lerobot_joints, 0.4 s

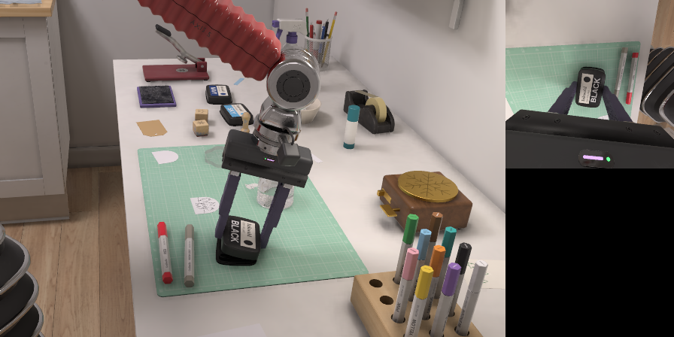R joints 63 54 68 -2 71 -95, 309 -581 30, -12 18 -98, -53 82 22, 62. Camera -376 -991 577, 76 44 -47, 53 -85 6
{"j1.pos": 62.9, "j2.pos": 53.6, "j3.pos": 67.9, "j4.pos": -1.8, "j5.pos": 71.0, "j6.pos": -94.8, "grip.pos": 48}

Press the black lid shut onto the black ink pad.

{"j1.pos": 63.3, "j2.pos": 45.6, "j3.pos": 83.2, "j4.pos": -1.1, "j5.pos": 54.1, "j6.pos": -95.2, "grip.pos": 40}
